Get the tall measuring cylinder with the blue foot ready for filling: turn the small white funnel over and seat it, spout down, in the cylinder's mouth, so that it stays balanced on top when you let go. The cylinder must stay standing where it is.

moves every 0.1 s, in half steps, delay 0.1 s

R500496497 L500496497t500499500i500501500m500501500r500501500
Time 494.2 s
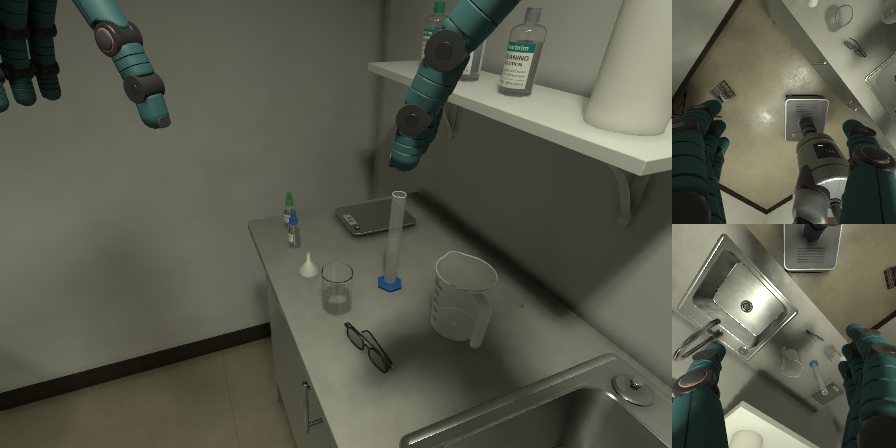C531 R548524327500600500408500540202t500381732i537616735m500616735r463616735e523430218 L421529380500600500592500461202t500620732i537383734m500383734r463383734e363430284

Rt500501500 L500498500t500498500
Rt500507502i500497501m500497501r500497501 L503502503t500493503i500504502m500504502r500504502
Rt500502500i500498500m500498500r500498500 L507512507t500498500i500503500m500503500r500503500
Rt500504500i500495500m500495500r500495500 L514520514t500496500i500504500m500504500r500504500
R499498496 L521530521503498500500i500503499m500503499r500503499
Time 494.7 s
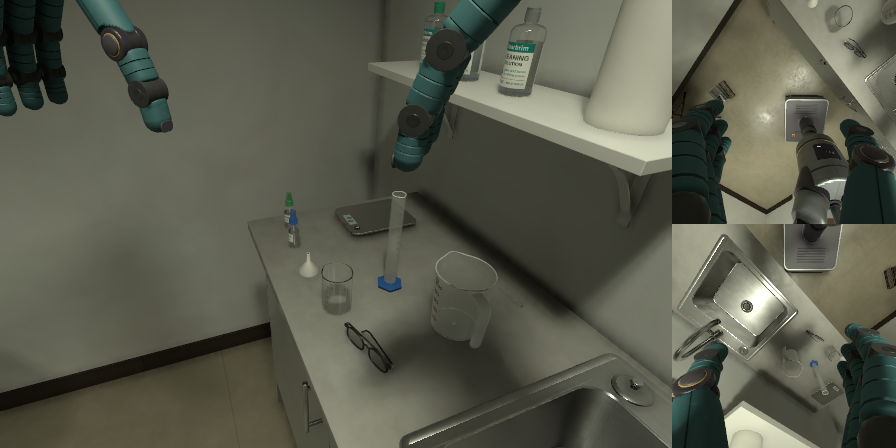C531 R548524327500600500408500540201t500385733i537614735m500614735r463614735e523430218 L422530381500600500592500461200t500615733i537387735m500387735r463387735e363430286

Rt500503499i500496499m500496499r500496499 L528536525t500497499i500504499m500504499r500504499
Rt500507499i500496499m500496499r500496499 L531542528t500493499i500504499m500504499r500504499
Rt500503500i500495500m500495500r500495500 L533544529503500500500t500497500i500505500m500505500r500505500
Rt500507500i500495500m500495500r500495500 L531544531t500493500i500505500m500505500r500505500
Rt500502500i500495500m500495500r500495500 L533544532506498500500t500498500i500505500m500505500r500505500
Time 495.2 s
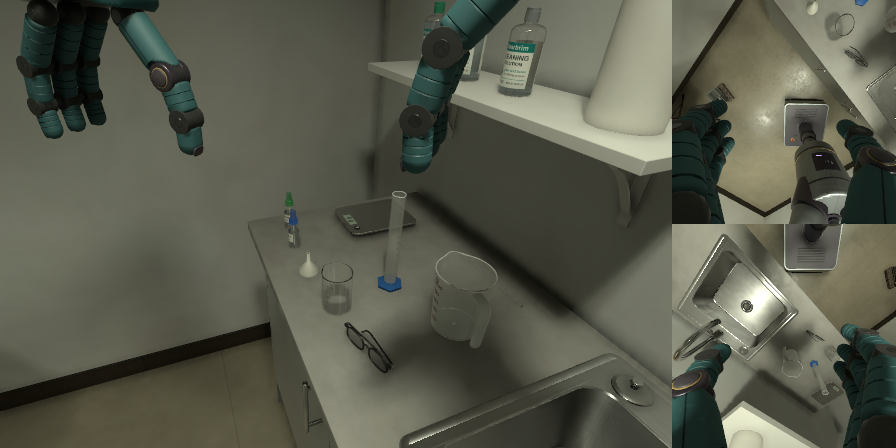C531 R548524327500600500408500540187t500391732i537607735m500607735r463607735e523430218 L429541389499600500592501462187t500609732i537394734m500394734r463394734e370433295

Rt500508500i500495500m500495500r500495500 L533544532t500492500i500505500m500505500r500505500
R499496499t500507499i500495500m500495500r500495500 L534544531t500493499i500505500m500505500r500505500
Rt500508499i500495500m500495500r500495500 L534544531t500491499i500505500m500505500r500505500
Rt500506500i500495500m500495500r500495500 L533544532504500499500i500505500m500505500r500505500
Rt500506500i500495500m500495500r500495500 L533544532506498500500t500494500i500505500m500505500r500505500
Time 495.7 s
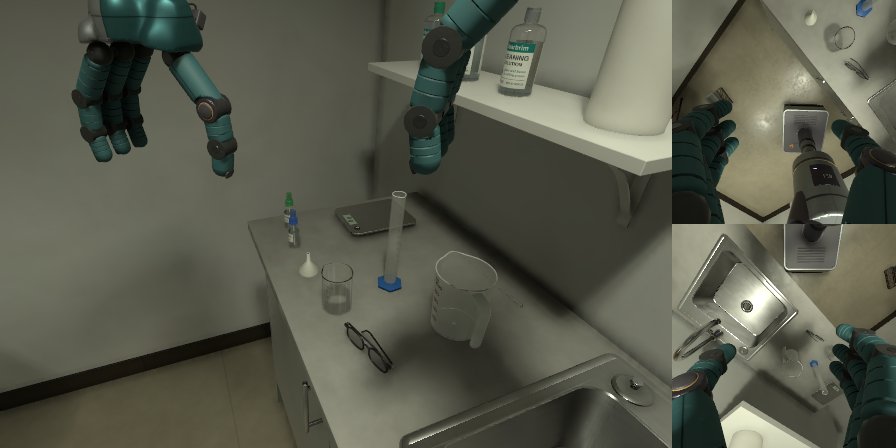C531 R548524327500600500408500540169t500401732i537598735m500598735r463598735e523430218 L438554398499600501593502463168t500598732i537402735m500402735r463402735e378438305

Rt500505500i500495500m500495500r500495500 L531544531t500500501i500505500m500505500r500505500
Rt500506500i500495500m500495500r500495500 L534542531t500496500i500505500m500505500r500505500
Rt500500499i500494500m500494500r500494500 L531544531504500499500t500499500i500505500m500505500r500505500
Rt500504500i500495500m500495500r500495500 L531544534506498500500t500493500i500505500m500505500r500505500
Rt500506500i500495500m500495500r500495500 L531546534t500493500i500505500m500505500r500505500
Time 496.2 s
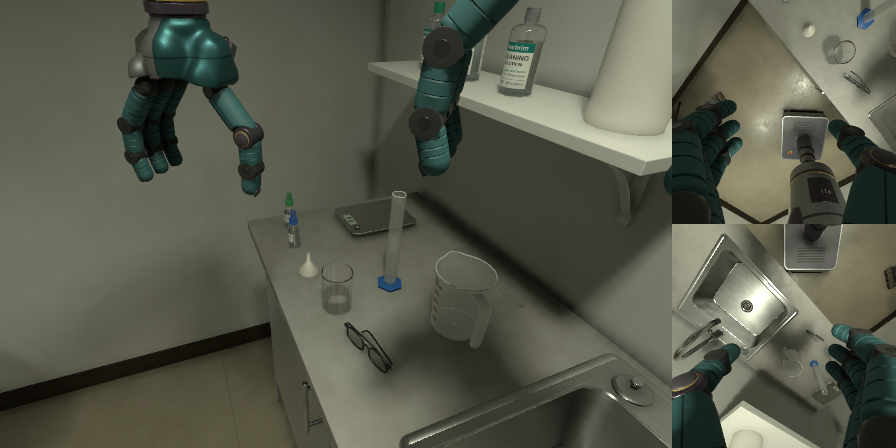C531 R548524327500600500408500540155t500407732i537591734m500591734r463591734e523430218 L447566407498600503593503464157t500594732i537409734m500409734r463409734e386444315

Rt500509500i500495500m500495500r500495500 L533544532t500491500i500506500m500506500r500506500
Ri500495500m500495500r500495500 L531544531504500499500t500493500i500506500m500506500r500506500
Rt500507500i500495500m500495500r500495500 L533544532t500493500i500506500m500506500r500506500
Rt500505500i500494500m500494500r500494500 L533544532507498499500t500494500i500506500m500506500r500506500
Rt500507500i500494500m500494500r500494500 L533544532t500493500i500506500m500506500r500506500e530540535
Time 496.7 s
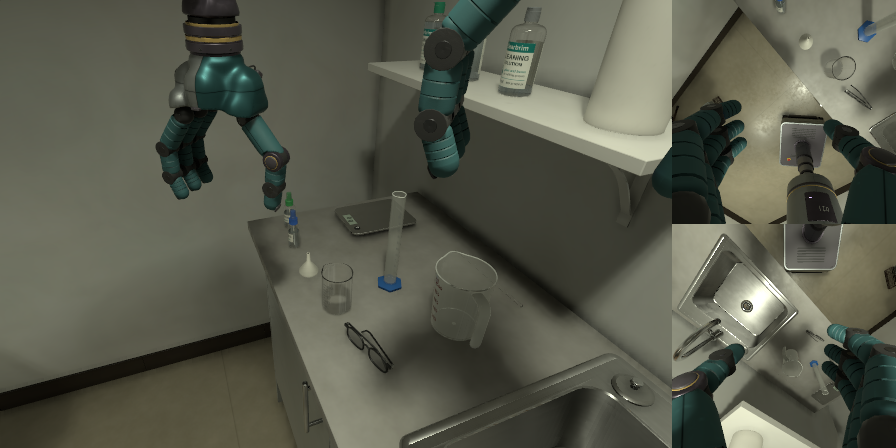C531 R548524327500600500408500540139t500416732i537584734m500584734r463584734e523430218 L456578416497600504593504465138t500584732i537418734m500418734r463418734e396453325

Ri500494500m500494500r500494500 L533542532t500494500i500506500m500506500r500506500
Rt500507500i500494500m500494500r500494500 L531544534504500499500t500494500i500506500m500506500r500506500
Ri500494500m500494500r500494500 L531544534t500495500i500506500m500506500r500506500
Rt500507500i500494500m500494500r500494500 L531544531506498500500t500493499i500506500m500506500r500506500
Ri500494500m500494500r500494500 L533544532t500494499i500506500m500506500r500506500
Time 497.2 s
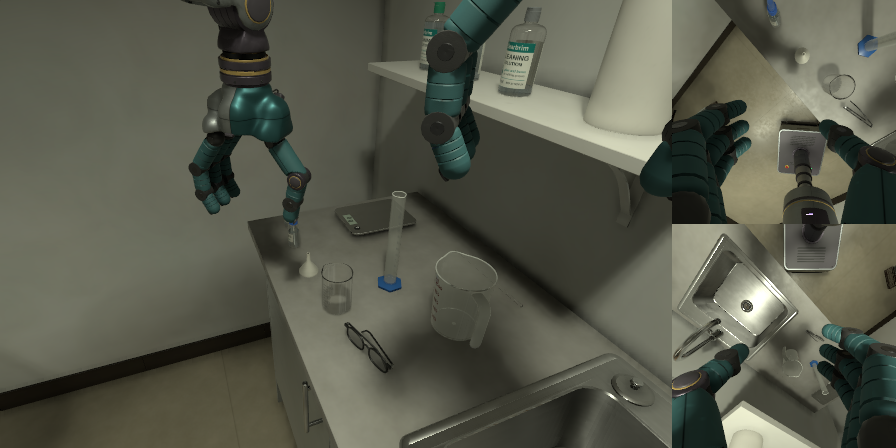C531 R548524327500600500408500540120t500425732i537574734m500574734r463574734e523430218 L465592426496600506594505466120t500575732i537427734m500427734r463427734e406466335

Rt500506500i500495500m500495500r500495500 L533544532t500494500i500505500m500505500r500505500
Rt500500501i500495500m500495500r500495500 L531544534506500500500t500499500i500505500m500505500r500505500
Rt500504500i500495500m500495500r500495500 L531544534t500495500i500505500m500505500r500505500
Rt500504500i500495500m500495500r500495500 L533544532506498497500t500495500i500505500m500505500r500505500
Ri500495500m500495500r500495500 L531544534506498497500i500505500m500505500r500505500
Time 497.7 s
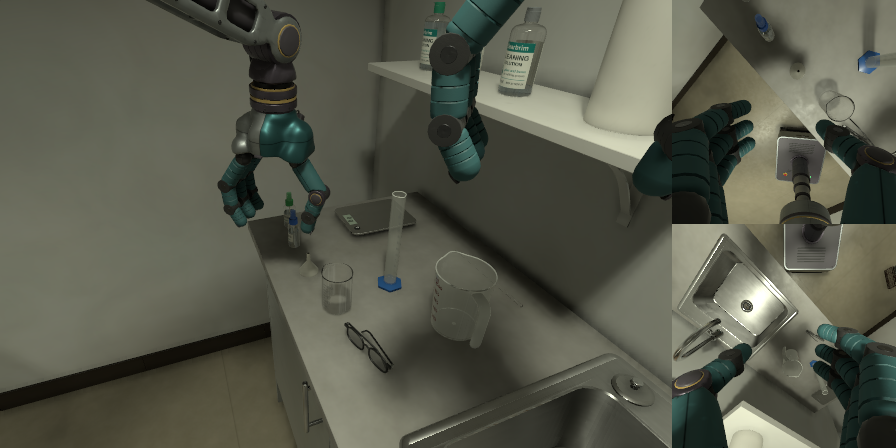C531 R548524327500600500408500540109t500429732i537567734m500567734r463567734e523430218 L473603434496600507594507467108t500570731i537434734m500434734r463434734e415477340

Rt500505500i500495500m500495500r500495500 L530544532506498500500t500495500i500505500m500505500r500505500
Rt500505500i500495500m500495500r500495500 L531544534t500495500i500505500m500505500r500505500
Rt500505500i500495500m500495500r500495500 L531546534t500495500i500505500m500505500r500505500
Rt500509500i500495500m500495500r500495500 L530544532507498499500t500495500i500505500m500505500r500505500
Rt500505500i500495500m500495500r500495500 L530542532t500495500i500505500m500505500r500505500
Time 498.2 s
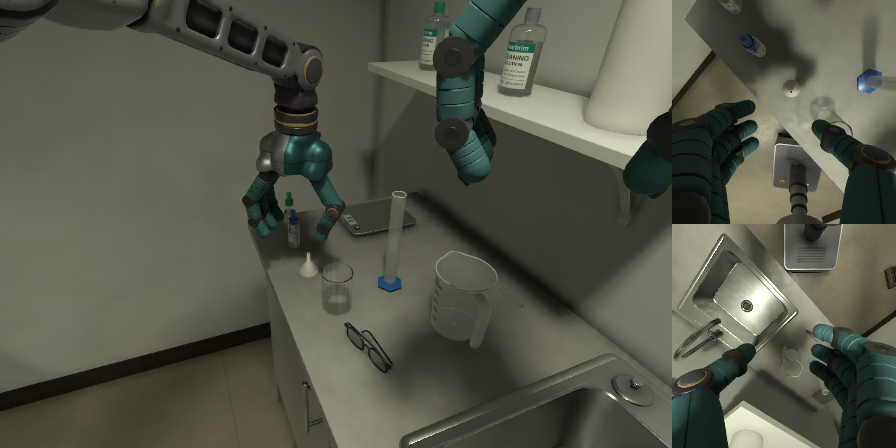C531 R548524327500600500408500540094t500437732i537559734m500559734r463559734e522430217 L482617444495600508595507469092t500562732i537442734m500442734r463442734e426497347

Rt500505500i500495500m500495500r500495500 L528536528t500495500i500505500m500505500r500505500
Rt500505500i500495500m500495500r500495500 L521530524t500495500i500505500m500505500r500505500
Rt500505500i500495500m500495500r500495500 L514522517t500495500
Rt500505499i500498500m500498500r500498500 L509514511i500502500m500502500r500502500
Rt500512498i500494499m500494499r500494499 L504504504t500490499i500505500m500505500r500505500
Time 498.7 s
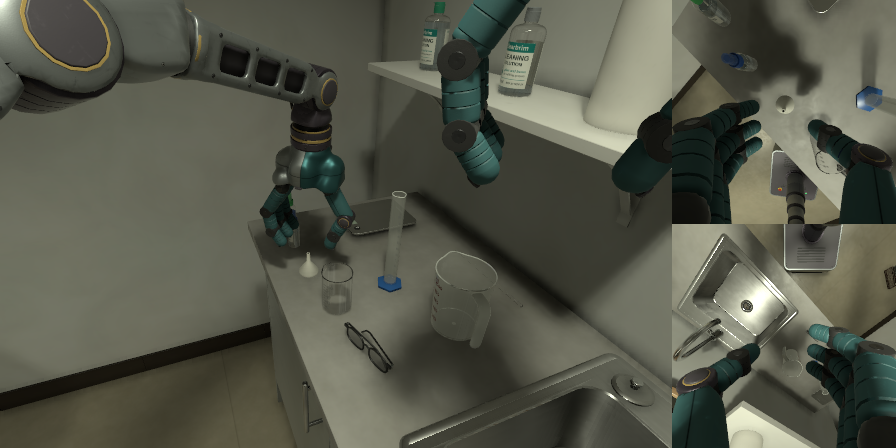C531 R548524327500600500408500540081t500444732i537553734m500553734r463553734e522430217 L488624450495599510595508469081t500556732i537447734m500447734r463447734e432510349

Rt500503500i500499500m500499500r500499500 L500500500503500500500t500498500i500501500m500501500r500501500
Rt500499500
Rt500495501 Lt500503501
Li500499500m500499500r500499500
hold
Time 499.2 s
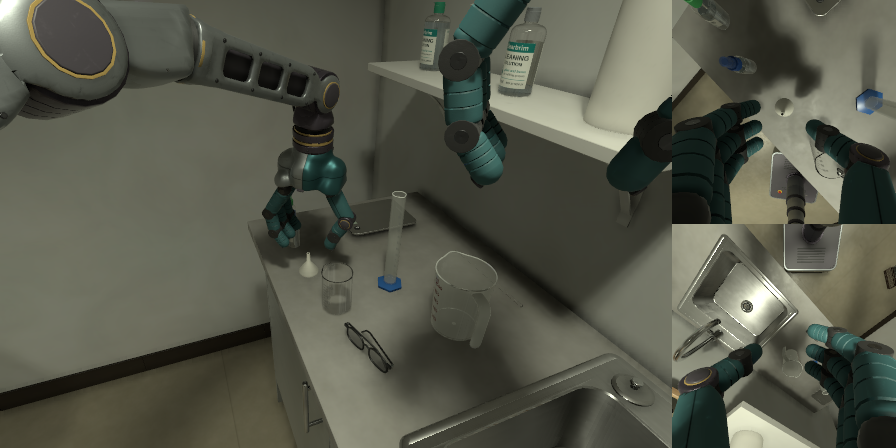C531 R548524327500600500408500540077t500446732i537551734m500551734r463551734e523430218 L488625450495599511595508469077t500554732i537449734m500449734r463449734e433511349

hold
hold
R497496497
R496494496 L496494496
R494494494 L494492494
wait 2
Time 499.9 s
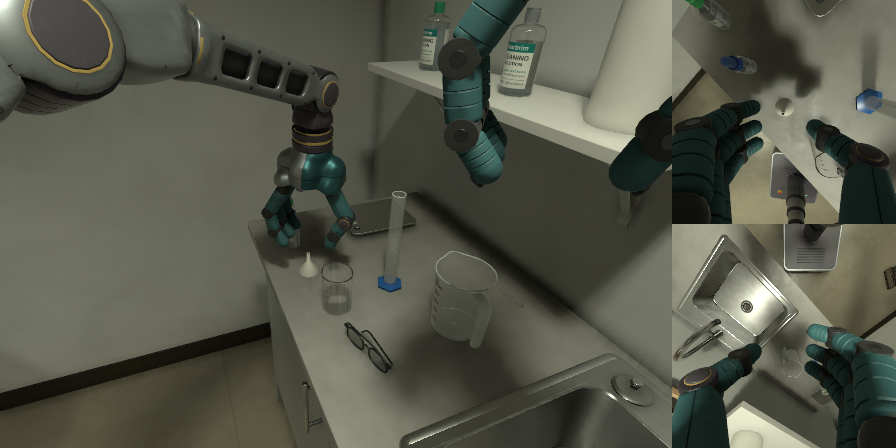C531 R548524326500600500408500540077t500446732i537551734m500551734r463551734e522430217 L488624450495599511595508469077t500554732i537449734m500449734r463449734e433509349

R497496500
Lt500499500i500501500m500501500r500501500
L497502500i500501500m500501500r500501500
L496508501t500496499i500502500m500502500r500502500
L494518506t500496500i500503500m500503500r500503500
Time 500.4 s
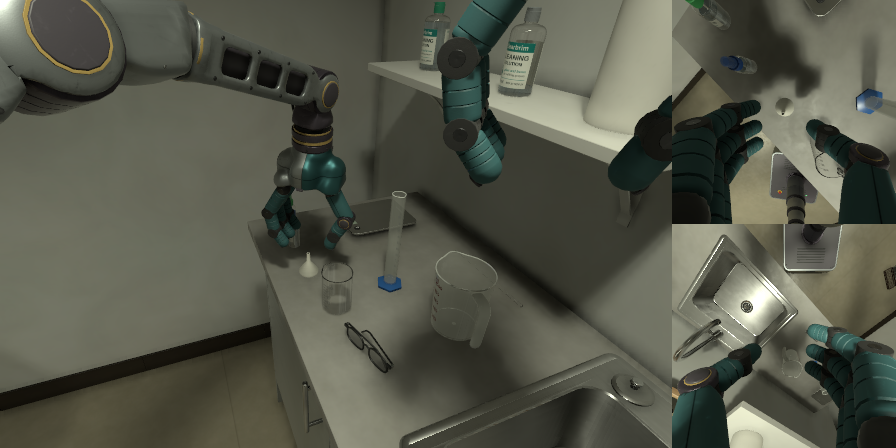C531 R548524326500600500408500540077t500446732i537551734m500551734r463551734e522430217 L488625450495599511595508469076t500554732i537449734m500449734r463449734e433510349

L494526509t500495500i500505500m500505500r500505500
L494526509t500495500i500505500m500505500r500505500
L496520504t500495500i500506500m500506500r500506500
L499512501t500495500i500505500m500505500r500505500
L499510499t500495500i500505500m500505500r500505500
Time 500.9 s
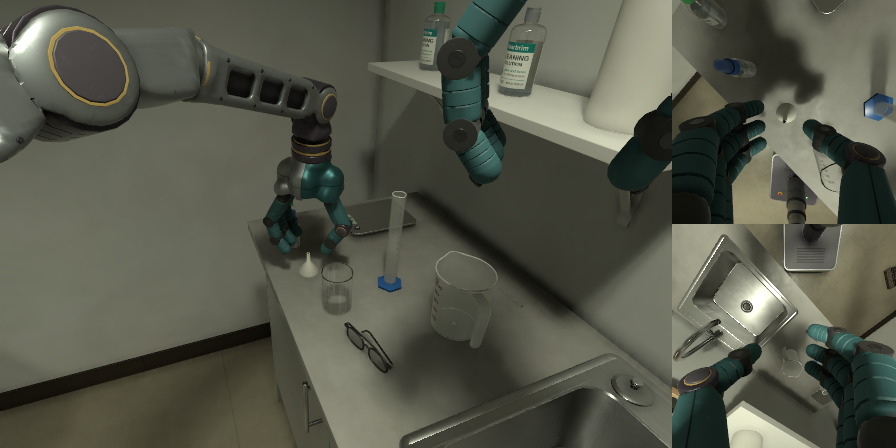C531 R548524326500600500408500540077t500446732i537551734m500551734r463551734e522430217 L487631453495599510595508469063t500547732i537456734m500456734r463456734e434517350

L497512497t500495500i500505500m500505500r500505500
L496514499t500494500i500505500m500505500r500505500
L496514499i500505500m500505500r500505500
L496514499t500494500i500505500m500505500r500505500
L497514497t500495500i500504500m500504500r500504500
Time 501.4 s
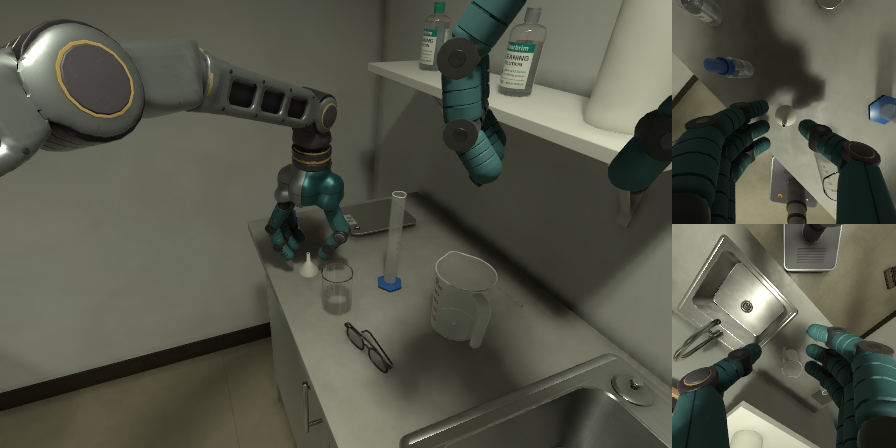C531 R548524326500600500408500540077t500446732i537551734m500551734r463551734e522430217 L487636453495599511595508469047t500539732i537464734m500464734r463464734e434521351

L497514497t500494500i500505500m500505500r500505500
L497512497i500504500m500504500r500504500
L496508499t500495500i500504500m500504500r500504500
L497504497t500495500i500504500m500504500r500504500
Li500504500m500504500r500504500
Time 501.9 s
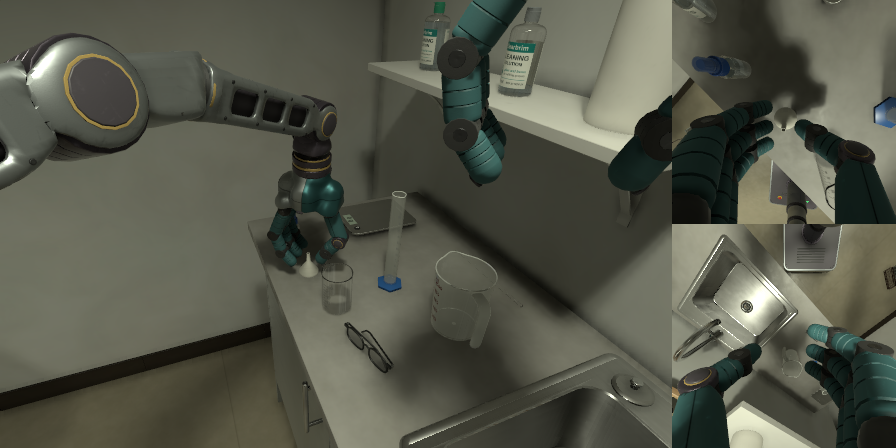C531 R548524326500600500408500540077t500446732i537551734m500551734r463551734e522430217 L487640453495599511595508469035t500533732i537469734m500469734r463469734e435523351

Lt500496500i500504500m500504500r500504500
Lt500496500i500504500m500504500r500504500
Lt500496500i500504500m500504500r500504500
Lt500496500i500504500m500504500r500504500
Lt500496500i500504500m500504500r500504500
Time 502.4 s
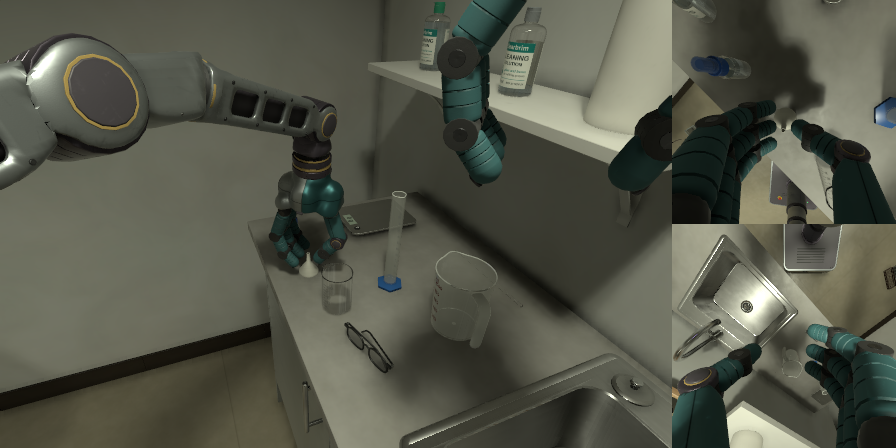C531 R548524326500600500408500540077t500446732i537551734m500551734r463551734e522430217 L487640453495599511595508469022t500526732i537476734m500476734r463476734e435523351

Lt500496500i500504500m500504500r500504500
Lt500496500i500504500m500504500r500504500
Lt500496500i500504500m500504500r500504500
Lt500496500i500504500m500504500r500504500
Lt500496500i500504500m500504500r500504500
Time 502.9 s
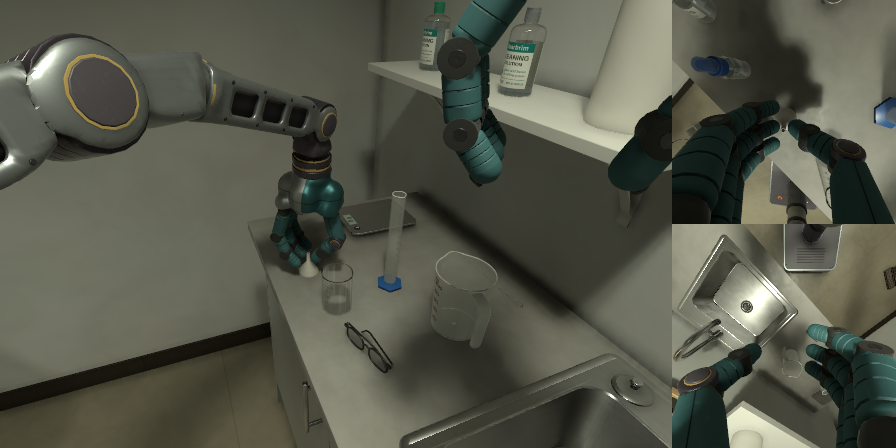C531 R548524326500600500408500540077t500446732i537551734m500551734r463551734e522430217 L487640453495599511595508469012t500521732i537481734m500481734r463481734e435523351

Lt500496500i500504500m500504500r500504500
Lt500496500i500504500m500504500r500504500
Lt500501500i500504500m500499500r500504500
Li500504500m500499500r500504500
Li500504500r500505500
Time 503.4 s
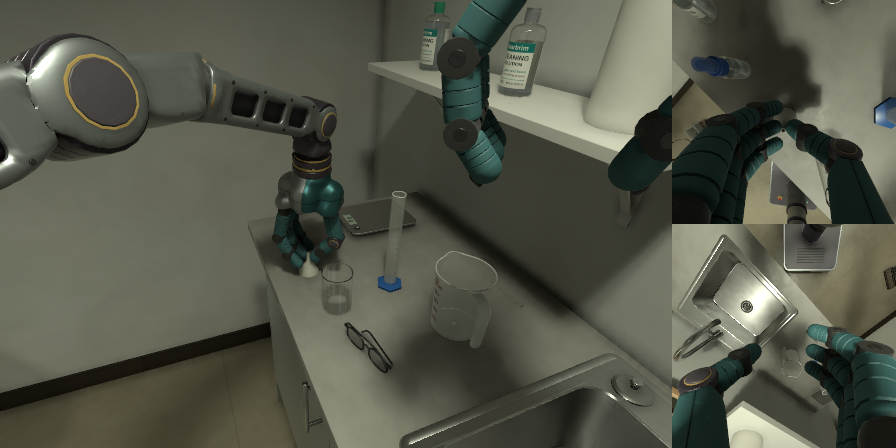C531 R548524326500600500408500540077t500446732i537551734m500551734r463551734e522430217 L487640453495599511595508469007t500518732i537487734m500483735r463487734e435523351

Lt500498500i500499500m500501500r500499500
Lt500495498i500500499m500503499r500500499
Lt500500501i500500501m500501500r500501500
Lt500501500i500500501r500500501
Lt500498499i500501500m500502499r500501500
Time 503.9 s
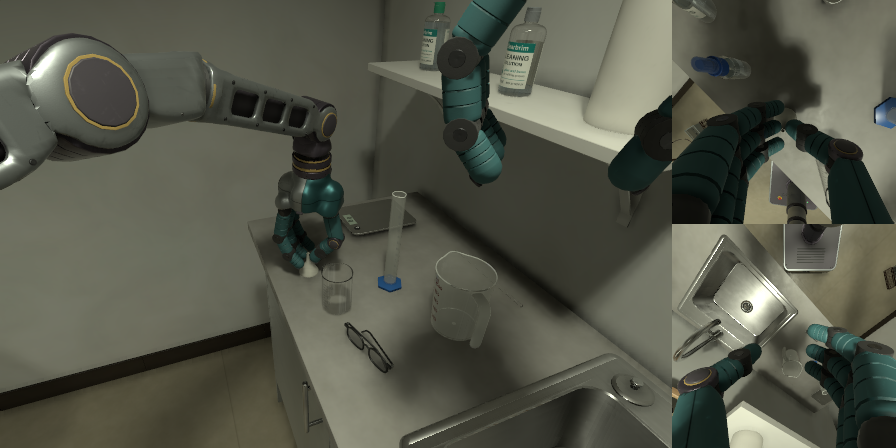C531 R548524326500600500408500540077t500446732i537551734m500551734r463551734e522430217 L487640453495599511595508469006t500518732i537488735m500483735r463489734e435523351

Lt500494498i500503499m500504499r500502499
Lt500493497i500503498m500504498
Lt500494498r500502499
Li500502499m500505498r500502499
Lt500496499
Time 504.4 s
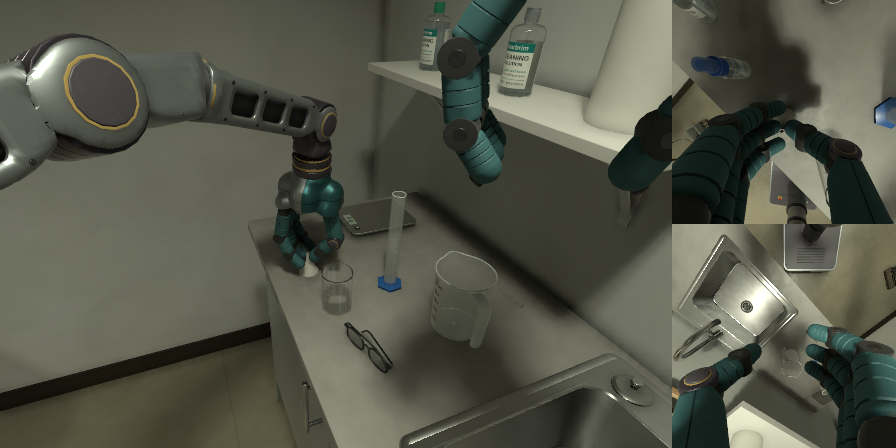C531 R548524326500600500408500540077t500446732i537551734m500551734r463551734e522430217 L487640453495599511595508469004t500515731i537491733m500483735r463491733e435523351

Lm500506498
hold
hold
R496500501501500501500 L497488497
R496504507503502503500 L496476496
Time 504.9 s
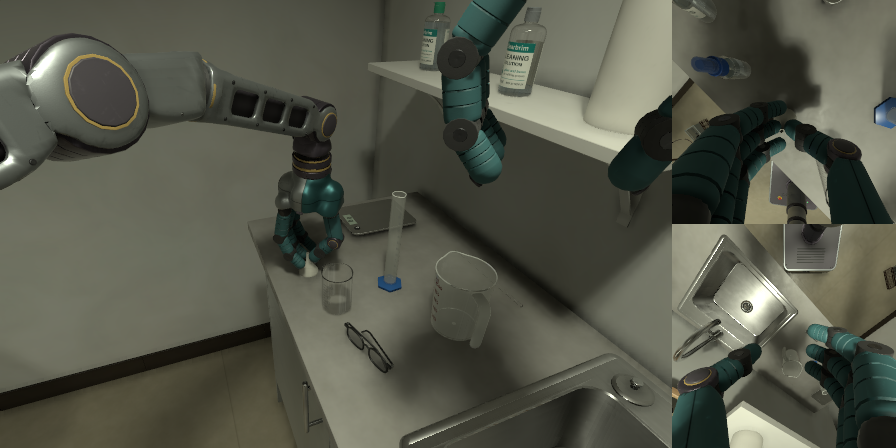C531 R548524327500600500408500540077t500446732i537551734m500551734r463551734e522430217 L487639453495599511595508469004t500515731i537492733m500483735r463492733e435523351

R493510518507504507500 L496450496500500497500
R492518528511506511500 L497424494
R489522534514506514500 L499408493497500494500e477468500
R488526538514506514500 L501404487494500489500e470466504
R488526541516506515500 L497420486490498482500
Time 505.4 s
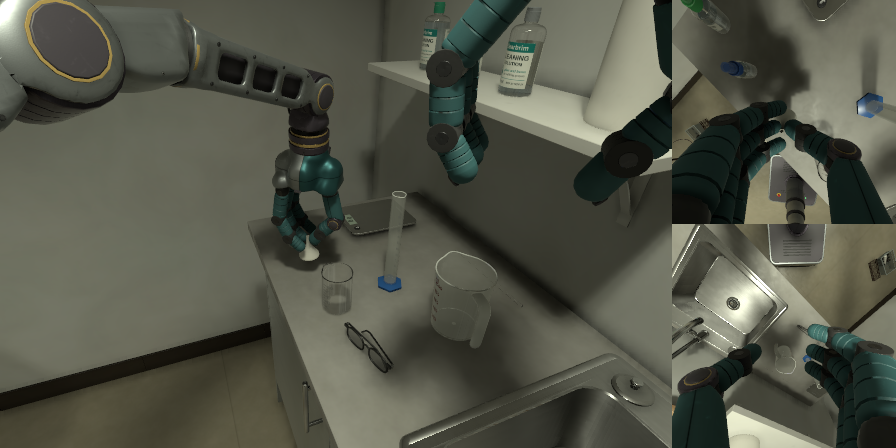C531 R546529333492599507410489543077t500446732i537551734m500551734r463551734e524431219 L488624452498599511595505469004t500515731i537492733m500483735r463492733e431513350

R488528541516506515500 L500440483487498476500
R489526540516506515500 L501462479484500470500
R488526541516508515500 L505472475484500465500
R488526541517508517500 L505476475483500463500
R486528540517508517500 L507474473483500461500
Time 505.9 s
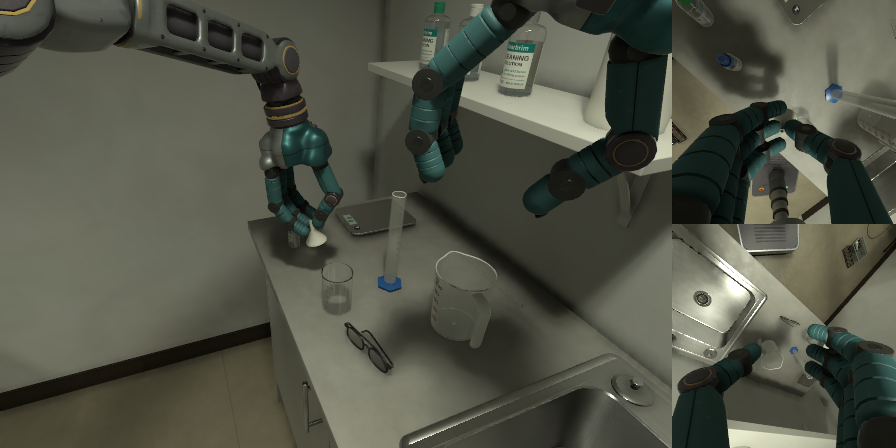C531 R543537347478595521416470546077t500446732i537551734m500551734r463551734e528434223 L490612447524597500593477471004t500515731i537492733m500483735r463492733e413500353

R490528538517508514500 L507474473481500459500
R489528540517506514500 L505476475481500459500
R489526540517506517500 L505478475481500459500
R489528540517508517500 L508478474483500461500
R489528540516508515500 L508478477483500461500
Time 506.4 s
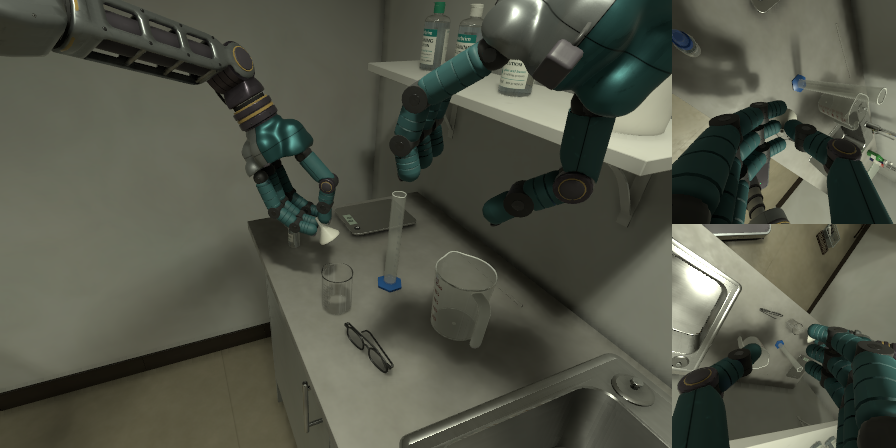C531 R540544357467589533423455546078t500445732i537551734m500551734r463552734e532436226 L493606441551585489582448475004t500515731i537492733m500483735r463492733e397501356

R489528540517508514500 L510476473481500459500
R488528541516508515500 L508478474481500459500
R489528540517508517500 L508480474481500459500
R489528540517506517500 L510482473483500461500
R490530538517508517500 L510480473484500459500
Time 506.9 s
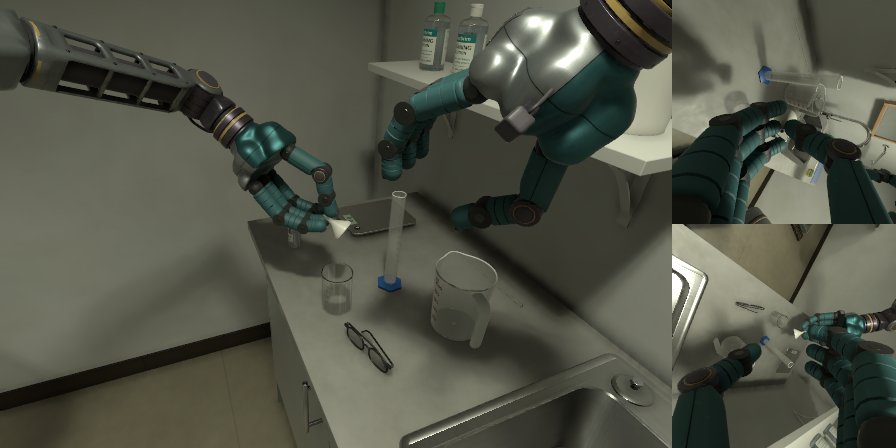C531 R537553370457577547434438543078t500445732i537552734m500552734r463552734e540442231 L497600434577560478558420486004t500515731i537492733m500483735r463492733e378513360

R489528540516508515500 L510478473484500459500
R489528540516508515500 L510480473481500459500e465594510
R486528540516508515500 L511482474481500459500e473602510
R489532540518508515500 L511482474484500459500e476602507
R489530540518508515500 L513480473484500459500
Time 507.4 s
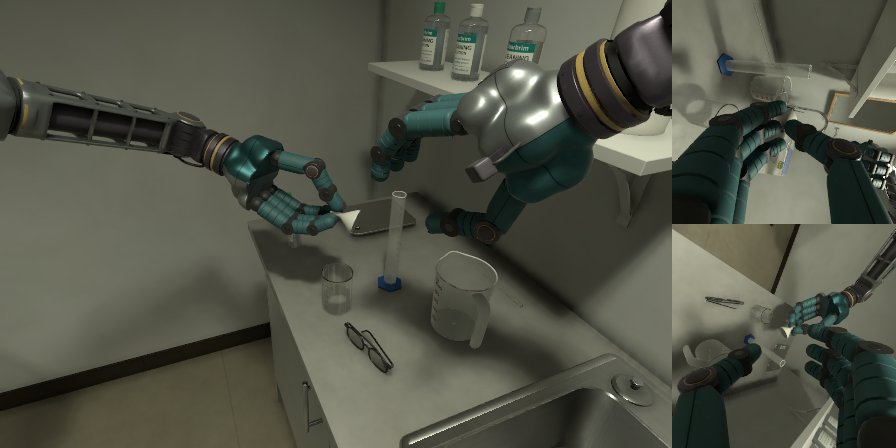C531 R534560380451566557445426539078t500445732i537552734m500552734r463552734e547448235 L501595428591532473532405497004t500515731i537492733m500483735r463492733e369527361

R490530538517508517500 L513480473484500459500
R489528540516508515500 L514482472483500458500
R489530540516508515500 L513482473481500459500
R488528541516508515500 L513482473483500461500
R488528538517508517500e554574522 L515482473483500461500
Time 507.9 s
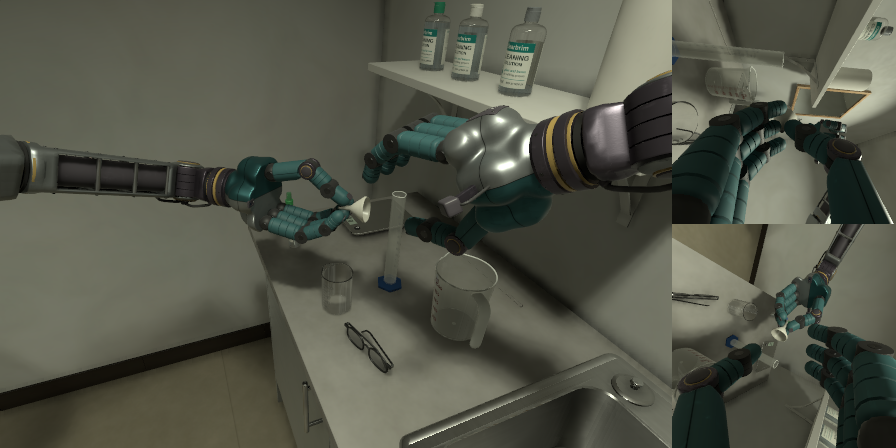C531 R531568392447552567458415532078t500445732i537552734m500552734r463552734e559461240 L504590422596497471500401510004t500515731i537492733m500483735r463492733e364547360

R489526534516508515500e550574521 L513484473486498463500
R490524530514508514500 L511486477487498468500
R493514521510506510500 L506486483490500476500
R494506511 L504492487493500484500
R497500503504502501500 L500494494497500492500
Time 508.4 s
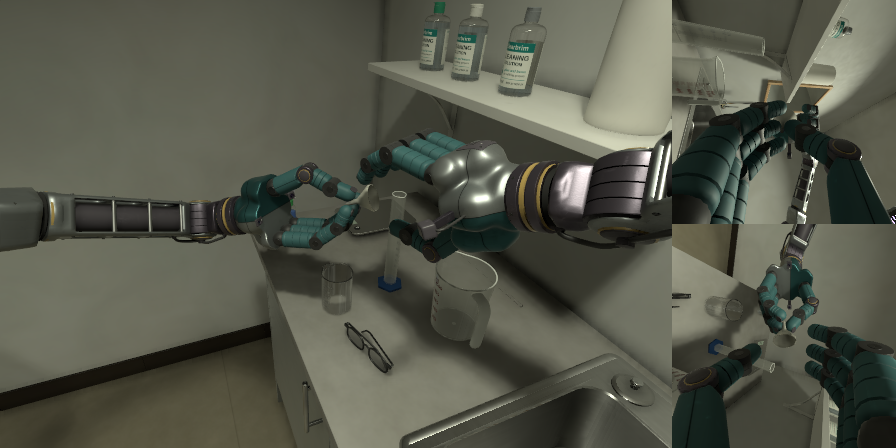C531 R529574401445539574469408525078t500445732i537552734m500552734r463552734e569476244 L507585417592470473475405520004t500515731i537492733m500483735r463492733e365565358

hold
Lt500497499m500507498
hold
L500498497
hold
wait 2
